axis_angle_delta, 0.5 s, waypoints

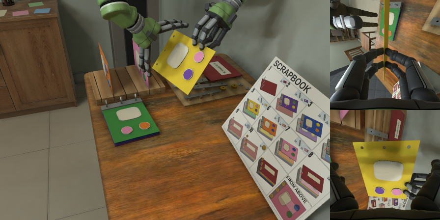R 607 -32 246, -18 68 -71, -18 69 70, 126, tips 18 -101 127, 18 101 129, -18 102 129, -18 -103 128. L 675 61 281, 18 -68 -71, -19 69 -70, 0, tips 18 4 145, 18 -7 146, -18 -6 146, -18 5 146. Base. Camera 1465 -309 654, -77 24 -59, 30 95 0

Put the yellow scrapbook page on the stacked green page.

right position: -0.6 2.8 -2.6; rotation: 0.98 0.12 0.12 4.7; thumb: 0.0 0.1 0.1; index: 0.0 0.0 0.0; middle: 0.0 -0.1 0.1; ring: 0.0 0.1 0.1
left position: 0.0 0.0 0.0; rotation: -0.99 0.07 0.11 0.1; thumb: 0.0 -2.4 -1.5; index: 0.0 3.7 -2.7; middle: 0.0 3.8 -2.8; ring: 0.0 -3.8 -2.8
base: 0.0 0.0 0.0
